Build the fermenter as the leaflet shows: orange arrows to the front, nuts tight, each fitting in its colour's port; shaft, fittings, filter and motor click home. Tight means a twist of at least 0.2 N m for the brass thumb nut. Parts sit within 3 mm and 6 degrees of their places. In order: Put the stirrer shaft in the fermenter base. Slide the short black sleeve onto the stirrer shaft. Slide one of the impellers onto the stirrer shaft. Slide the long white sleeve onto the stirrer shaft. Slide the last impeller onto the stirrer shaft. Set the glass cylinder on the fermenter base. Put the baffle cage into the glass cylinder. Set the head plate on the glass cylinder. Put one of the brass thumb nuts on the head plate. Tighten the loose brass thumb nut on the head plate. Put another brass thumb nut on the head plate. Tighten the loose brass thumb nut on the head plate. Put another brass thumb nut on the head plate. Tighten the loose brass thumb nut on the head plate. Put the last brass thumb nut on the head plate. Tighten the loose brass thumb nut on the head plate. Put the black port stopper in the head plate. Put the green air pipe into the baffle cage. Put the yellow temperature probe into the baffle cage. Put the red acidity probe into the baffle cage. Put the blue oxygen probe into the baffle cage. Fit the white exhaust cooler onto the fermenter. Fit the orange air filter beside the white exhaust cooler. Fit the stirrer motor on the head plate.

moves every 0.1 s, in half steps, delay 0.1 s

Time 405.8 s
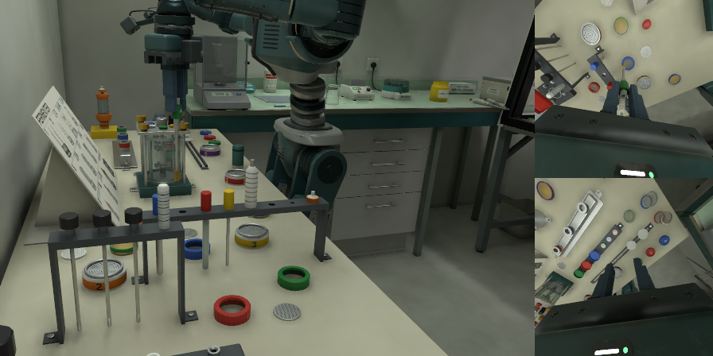C519 R411533678500600500524500597034e464499727 L461539460500600499546501589017e534494472

L469480609501538498500
L469480609503538499500
L467480608503540499500
L467482608500540500500
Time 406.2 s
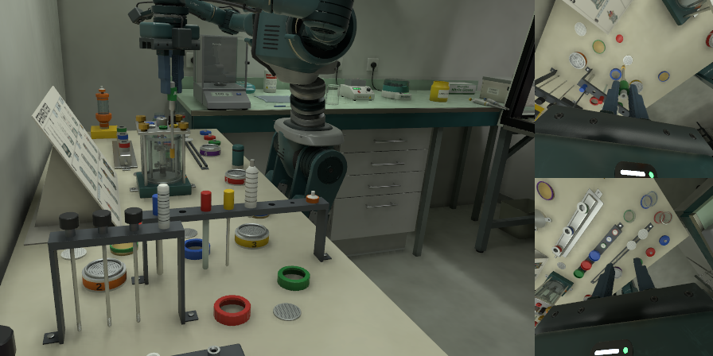C519 R411533678500600500524500597034e464500727 L454535483500600500569500572017e526491473

L469480609500538500500
L469480609500538500500
L469480609503538499500
L469482609503538499500e431476527
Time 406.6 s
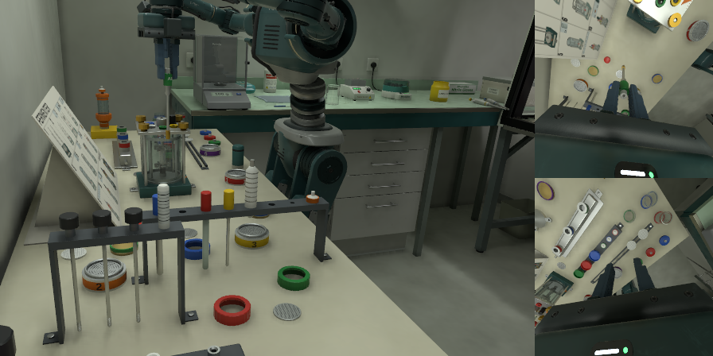C519 R411533678500600500524500597034e464500727 L447530506500600500587500549017e513487476

L467482608500538500500e430472533
L468480606500538500500
L471480601500536500500
L473484591502532501500
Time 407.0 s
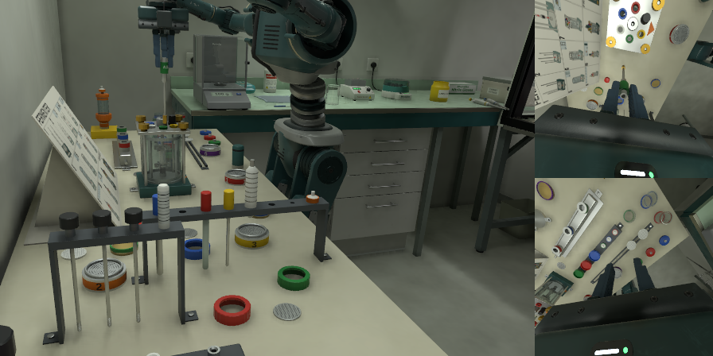C519 R411533678500600500524500597034e464500727 L440526529501600499597500524017e498482484

L478496573502526501500
L484508551502518501500
L492522525500510500500
L498530508
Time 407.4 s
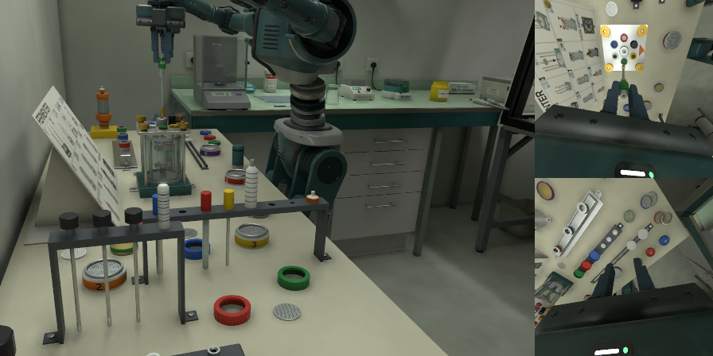C519 R411533678500600500524500597034e464500727 L436528540500600500600500510017e490482490

L502522501
hold
L500500500
hold
hold
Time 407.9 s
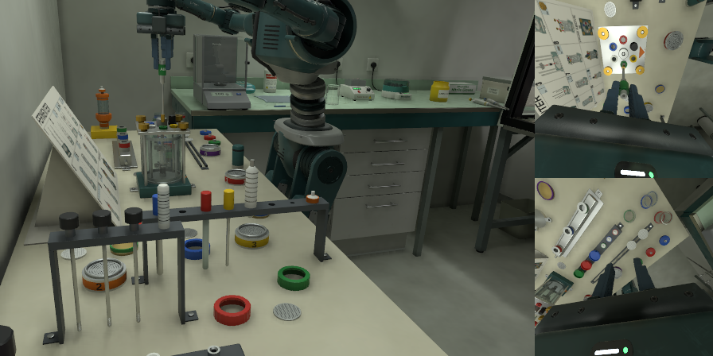C519 R411533678500600500524500597034e464500727 L436530540500600500600500510017e490483490

hold
L500510500503500499500
L499522502
L499528502
L501524503
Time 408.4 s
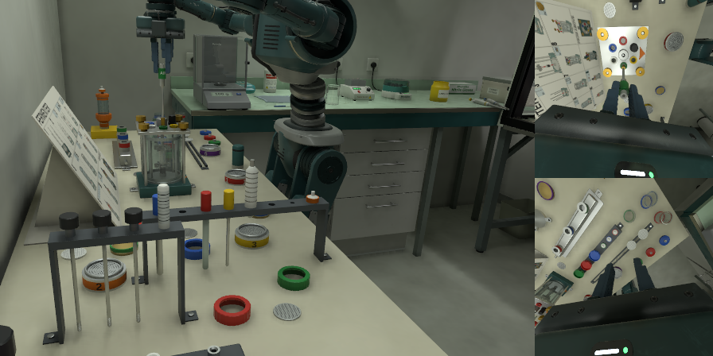C519 R411533678500600500524500597034e464500727 L436534541501600501600499510017e490485489

hold
L500504500
hold
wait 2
L500524500
